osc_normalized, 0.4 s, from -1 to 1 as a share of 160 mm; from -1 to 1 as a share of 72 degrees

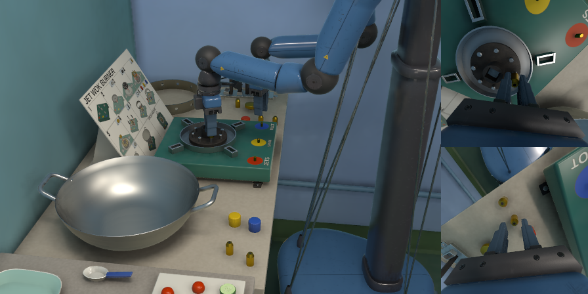R 308 -237 56, 0 0 -100, 47 88 0, 31. L 473 31 118, 0 0 -100, -25 97 0, 18. Base. Camera 409 1467 866, 2 -87 -49, -100 -1 -2

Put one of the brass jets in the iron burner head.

[0.000, 0.000, 0.000, 0.000, 0.000, 0.000, 0.34, 0.000, 0.000, -0.062, 0.000, 0.000, 0.000, 0.99, 0.000, 0.000, 0.000]
